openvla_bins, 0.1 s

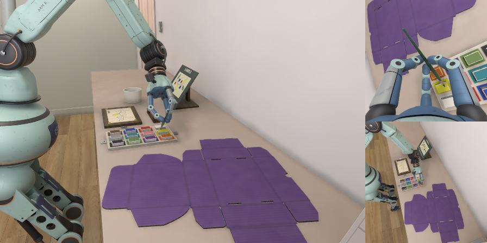R -56 -12 947, 19 93 -31, -66 36 66, 10, tips 0 -13 146, 10 6 145, -12 7 147. Base. Camera 418, 0 -94 -35

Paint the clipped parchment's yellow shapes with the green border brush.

128 129 128 128 128 128 0 128 128 128 128 128 128 128 128 128 128 128 128
